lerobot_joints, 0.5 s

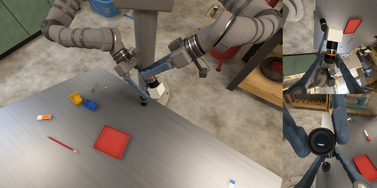R joints 60 26 -70 110 -151 66 -11, 554 96 146, 44 65 -63, 89 -38 23, 24. L joints 66 48 -54 105 -100 86 -87, 526 93 246, 5 -72 -69, 91 -25 33, 36. Camera 857 132 662, -49 -11 -87, -16 99 -3
{"right_j1.pos": 59.7, "right_j2.pos": 25.8, "right_j3.pos": -69.5, "right_j4.pos": 110.2, "right_j5.pos": -151.2, "right_j6.pos": 66.2, "right_j7.pos": -11.1, "right_grip.pos": 19, "left_j1.pos": 66.2, "left_j2.pos": 47.5, "left_j3.pos": -54.1, "left_j4.pos": 104.9, "left_j5.pos": -99.8, "left_j6.pos": 85.9, "left_j7.pos": -87.0, "left_grip.pos": 29}

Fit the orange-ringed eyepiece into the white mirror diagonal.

{"right_j1.pos": 59.8, "right_j2.pos": 25.8, "right_j3.pos": -69.5, "right_j4.pos": 110.5, "right_j5.pos": -151.3, "right_j6.pos": 66.3, "right_j7.pos": -11.0, "right_grip.pos": 0, "left_j1.pos": 77.7, "left_j2.pos": 38.8, "left_j3.pos": -65.9, "left_j4.pos": 86.2, "left_j5.pos": -97.9, "left_j6.pos": 106.9, "left_j7.pos": -108.5, "left_grip.pos": 21}
